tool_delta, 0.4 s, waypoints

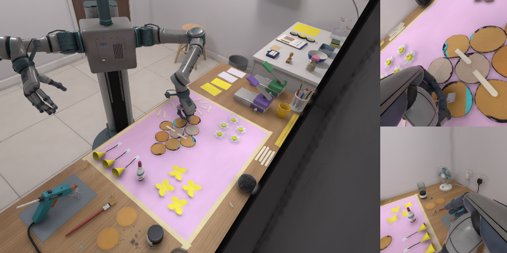R -425 560 652, 67 74 7, 10 0 -99, 93, tips 15 -10 122, 21 103 119, 4 105 123, -13 105 119, -28 101 98. L 34 824 866, -26 95 17, -78 -31 55, 0, tips 17 -41 103, 20 -50 102, 7 -33 70, -8 -29 64, -17 -31 57. Camera 846, 7 71 70, 100 -9 0

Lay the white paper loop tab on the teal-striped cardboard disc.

R501500500 L491494518500500500500t503481487i504515486m500500501r500500498l501500501
